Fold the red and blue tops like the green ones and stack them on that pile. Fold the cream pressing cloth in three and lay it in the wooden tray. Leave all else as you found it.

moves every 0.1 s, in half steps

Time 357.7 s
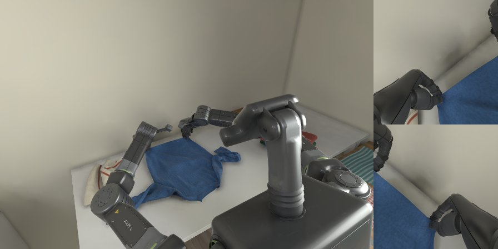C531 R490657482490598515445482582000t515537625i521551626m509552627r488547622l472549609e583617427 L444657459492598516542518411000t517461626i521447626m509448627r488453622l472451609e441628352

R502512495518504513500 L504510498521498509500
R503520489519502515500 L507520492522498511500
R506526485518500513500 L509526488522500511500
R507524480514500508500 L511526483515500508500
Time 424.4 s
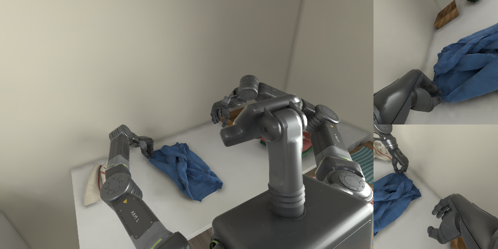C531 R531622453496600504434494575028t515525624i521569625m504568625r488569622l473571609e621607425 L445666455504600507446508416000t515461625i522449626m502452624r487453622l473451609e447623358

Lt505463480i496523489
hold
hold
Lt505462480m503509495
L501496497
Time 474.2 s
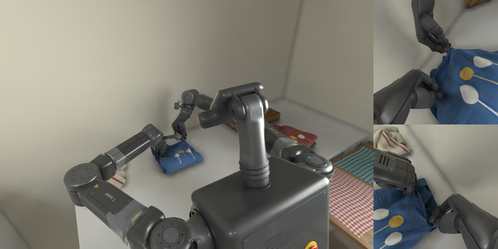C531 R487657475522588458419540542000t511549622i521547624m503561625r487549621l473551609e561617443 L463666453500600501502501400000t516438615i524455622m504453622r487452622l472450610e421615361

L502490499497500499500
R501496497503500501500 L502482499
R502494499504500503500 L500474500497498499500
R504494498e507494501 L500474500497498499500
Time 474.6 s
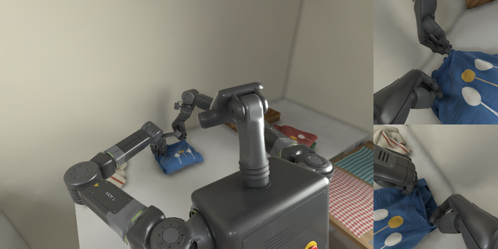C531 R487656475521589459418539543000t511549622i521547624m503561625r487549621l473551609e561617443 L463663453500600499503499400000t516438615i524455622m504453622r487452622l472450610e421614361

R504494500504502503500 L501470502496500497500
R502494499504502503500 L499470503496500497500
R501494502506500503500 L497472504495500496500
L498482501496500497500
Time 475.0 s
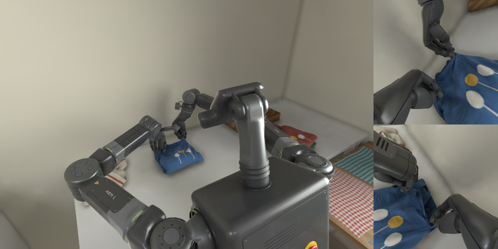C531 R487656475520590462418536544000t511549622i521547624m503561625r487549621l473551609e563616444 L462658453503600496503496400000t516438615i524455622m504453622r487452622l472450610e422611362

R502496499
hold
Lt503492496i496507497r500497500l500497500
Lt501499500i496503498m500501500
Lt500506504i497499500m500499501
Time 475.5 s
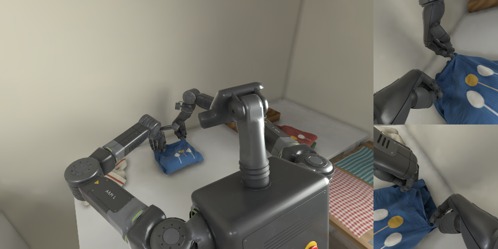C531 R487656475519590462418536544000t511549622i521547624m503561625r487549621l473551609e564616444 L462657453503600496502495400000t515439615i524454622m504453622r487450621l472448610e422611362

Lt499513507i498497500m500497502
Lt500518509i500496501m500496502
Lt499518509i501496501
Lt499517507
Lt498517506
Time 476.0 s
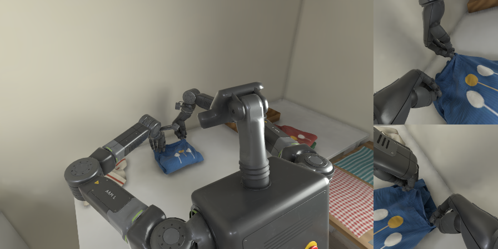C531 R487656475519590462418536544000t511549622i521547624m503561625r487549621l473551609e564616444 L462657453503600496502495400000t514440618i523451623m504452624r487449622l472447610e422611362

Li501498501
hold
Lt497517506i502497502m499497501
Li502497502
Lt496518506i502495503m499495502r500498500l500498500
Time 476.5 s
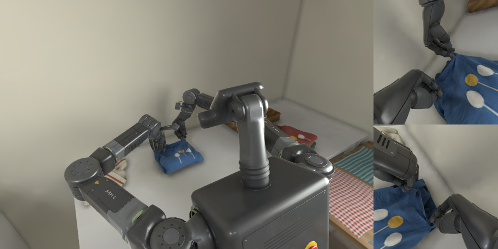C531 R487656475519590462418536544000t511549622i521547624m503561625r487549621l473551609e564616444 L462658453503600496502495400000t515443618i524451624m503452623r487449622l472447610e422611362

L501496497t496525506i503489503m499488503r500491501l499492500
L503494496t496532506i502482502m499480503r500484501l498485500
L503494496503500501500t496530505i501485501m499480503r501488500l499485500
L503494496t499517501i499488500m501488500r500492499l501489500
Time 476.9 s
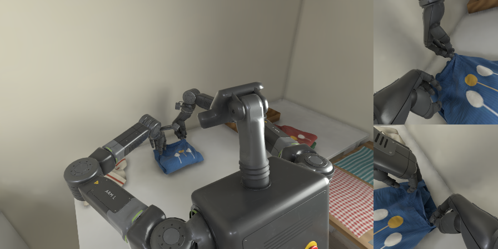C531 R487656475519590462418536544000t511549622i521547624m503561625r487549621l473551609e564616444 L463657453502600496502496400024t511473624i526434626m502433626r488435622l471432610e422611362

L503494496504500503500t501506500r500494499l502494499
L504492495t502502500i498497500
hold
L503492496503500501500t502500501i498500500
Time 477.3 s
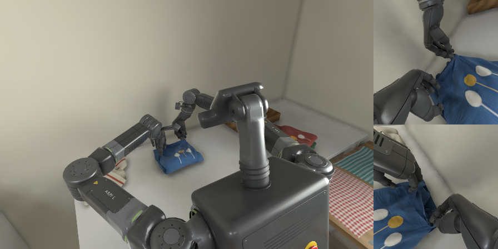C531 R487656475519590462418536544000t511549622i521547624m503561625r487549621l473551609e564616444 L463656453501600498502498400031t512477624i524430626m503430625r487430621l473428609e421611362

L503492496i498500500
L503492496504500503500
L504494495i499501499
Lt501499500i499501499m500501500
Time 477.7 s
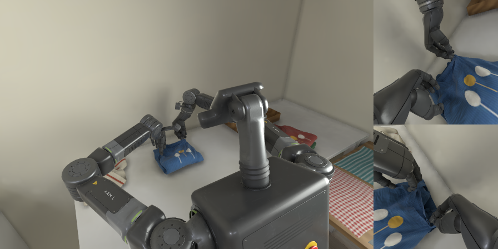C531 R487656475519590462418536544000t511549622i521547624m503561625r487549621l473551609e564616444 L463655452500600499502499400031t514476624i522431626m503430625r487430621l473428609e421610361

L503496496
Lt501499500i499500500
hold
L502496499
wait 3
L501502497501502502500
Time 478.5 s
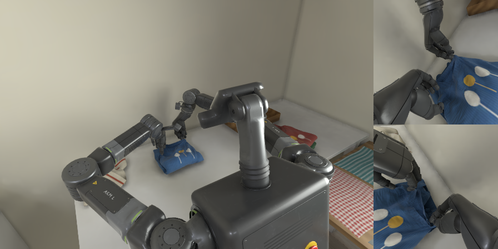C531 R487656475519590462418536544000t511549622i521547624m503561625r487549621l473551609e564616444 L463655452500600499502499400029t514476624i521431625m503431625r487430621l473428609e421610361

L501508497
L501514497
L504514498
L504516498
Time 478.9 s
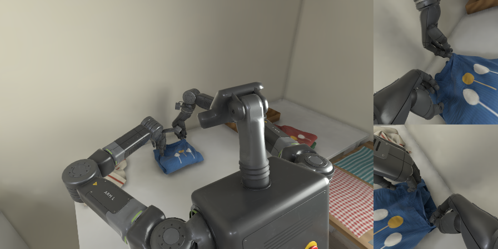C531 R487656475519590462418536544000t511549622i521547624m503561625r487549621l473551609e564616444 L463657452500600500502500400029t514476624i521431625m503431625r487430621l473428609e421611361

L504518498
L503520496
L503518496
L501514497502500499500
